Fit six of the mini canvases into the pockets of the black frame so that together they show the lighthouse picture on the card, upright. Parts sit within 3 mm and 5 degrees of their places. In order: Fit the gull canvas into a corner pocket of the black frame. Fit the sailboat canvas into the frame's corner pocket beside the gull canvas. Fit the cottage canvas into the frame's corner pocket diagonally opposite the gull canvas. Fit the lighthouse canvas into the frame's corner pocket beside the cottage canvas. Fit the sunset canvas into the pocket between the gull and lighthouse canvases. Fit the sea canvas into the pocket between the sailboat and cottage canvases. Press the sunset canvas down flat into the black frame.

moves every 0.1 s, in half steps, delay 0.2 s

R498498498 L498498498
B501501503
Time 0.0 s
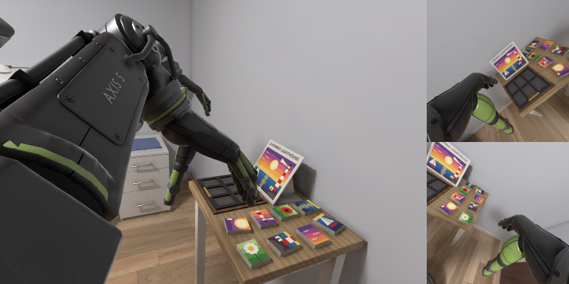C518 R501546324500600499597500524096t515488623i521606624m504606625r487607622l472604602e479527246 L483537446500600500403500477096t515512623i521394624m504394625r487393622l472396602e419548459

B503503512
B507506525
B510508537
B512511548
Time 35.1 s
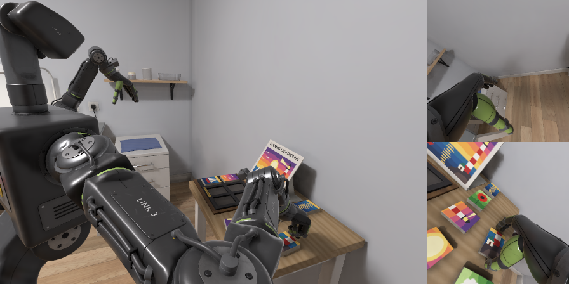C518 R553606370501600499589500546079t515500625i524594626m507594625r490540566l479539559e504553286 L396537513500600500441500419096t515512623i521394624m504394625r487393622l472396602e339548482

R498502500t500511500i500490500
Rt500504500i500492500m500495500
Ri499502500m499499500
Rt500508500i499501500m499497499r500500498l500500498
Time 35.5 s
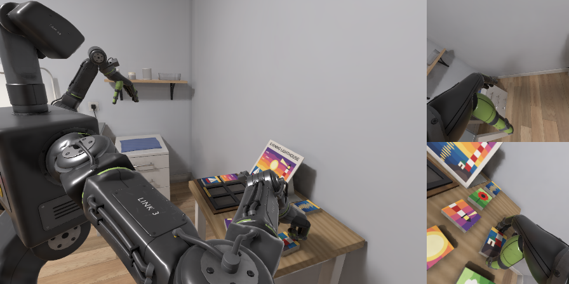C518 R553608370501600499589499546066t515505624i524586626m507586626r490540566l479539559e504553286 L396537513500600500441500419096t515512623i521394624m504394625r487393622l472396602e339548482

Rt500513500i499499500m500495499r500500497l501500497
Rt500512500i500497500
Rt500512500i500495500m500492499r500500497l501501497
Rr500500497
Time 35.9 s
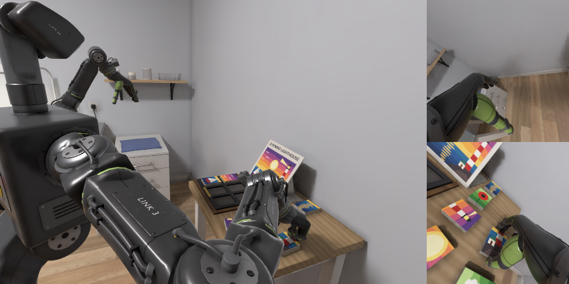C518 R553608370501600499589500546066t515506624i523588626m506587625r490540563l479539557e504553286 L396537513500600500441500419096t515512623i521394624m504394625r487393622l472396602e339548482

R500486500l500500498
R498472500r500500497l500500498
R494460505
R489456511r500501497l500501498
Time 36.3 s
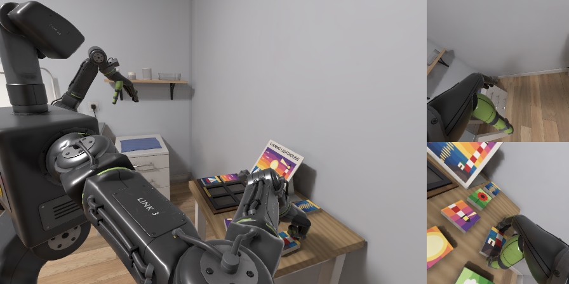C518 R553605370501600499589500546066t515506625i524587626m506587625r490540560l479540554e504553286 L397537513500600500441500419096t515512623i521394624m504394625r487393622l472396602e339548482

R477464530500502500500
R462480550500504500500
R448492567498504500500r499501499l500501499
R439496580498504500500
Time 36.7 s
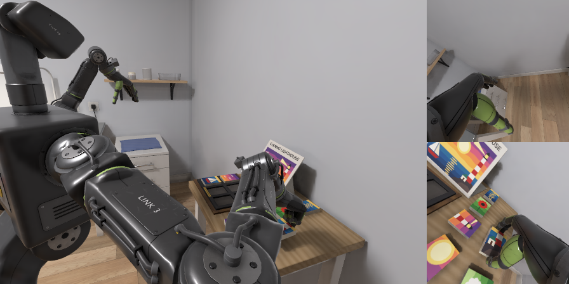C518 R548598376501600500590499544066t515506625i524587626m506587625r490541557l479541552e508550289 L396536513500600500441500419096t515512623i521394624m504394625r487393622l472396602e339548482

R436498586500506502500
R432498587500506502500r500502499l500500499
R432498587500504500500e546448612
R434498586500506500500
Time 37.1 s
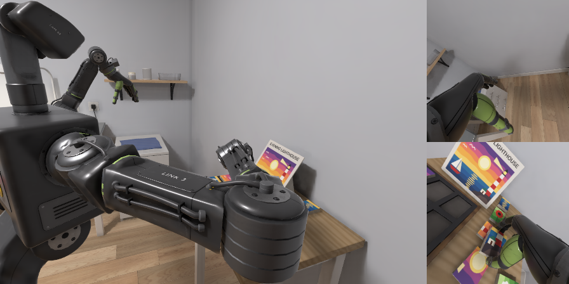C518 R534598395501600499591500541066t515506625i524587626m506587625r490542556l478542551e519541307 L397537513499600500441500419096t515512623i521394624m504394625r487393622l472396602e339548482

R439502582
R441512576500504502500
R451516561500504502500
R464516545502504500500
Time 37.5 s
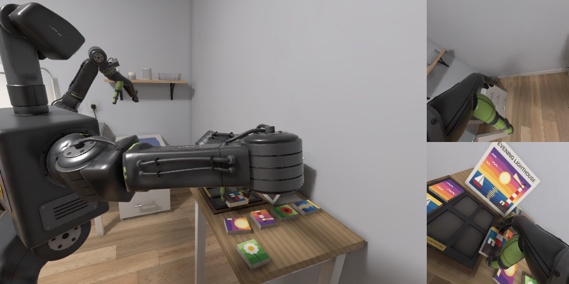C518 R520599413500600499593500538066t515506625i524587626m506587625r490543556l478542551e526532334 L396537514500600500441500419096t515512623i521394624m504394625r487393622l472396602e339549483

R478512526
R489506511
R496500502
hold
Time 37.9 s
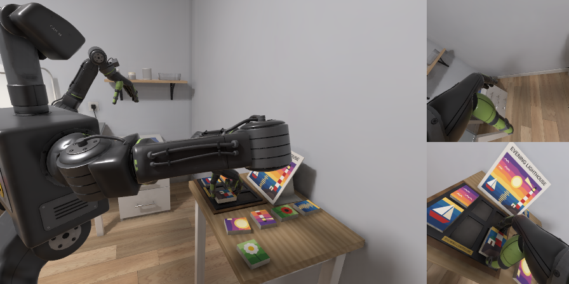C518 R514602420501600500593500536066t515506625i524587626m506587625r490543556l478542551e526532345 L396537514500600500441500419096t515512623i521394624m504394625r487393622l472396602e339549483

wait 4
R502498496
hold
hold
hold
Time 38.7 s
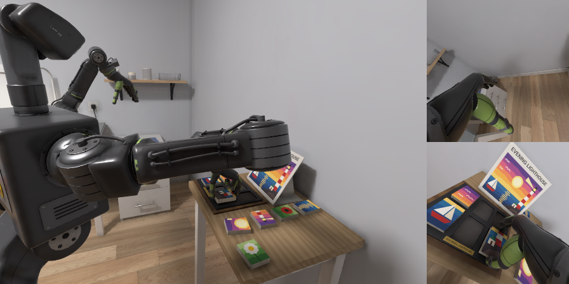C518 R515602420500600500593500536066t515506625i524587626m506587625r490543556l478542551e526532345 L396537514500600500441500419096t515512623i521394624m504394625r487393622l472396602e339549483

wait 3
R502502500
R504506500500498498500
R502508500
R500508500500498500500
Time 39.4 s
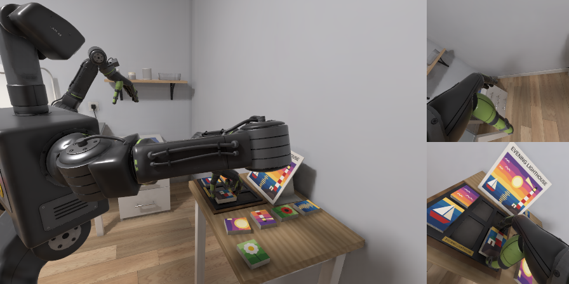C518 R515603420501600500593499537066t515506625i524587626m506587625r490543556l478542551e526533345 L396537514500600500441500419096t515512623i521394624m504394625r487393622l472396602e339549483

R500506498
R500504498
R500504498e500494502
hold
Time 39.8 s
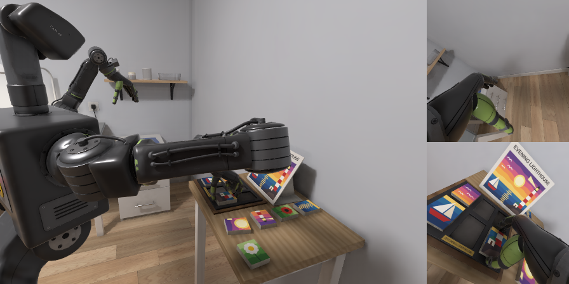C518 R515605420501600500593499537066t515506625i524587626m506587625r490543556l478542551e526534345 L396537514500600500441500419096t515512623i521394624m504394625r487393622l472396602e339549483

hold
hold
Rt499512500m501493500
R500500498
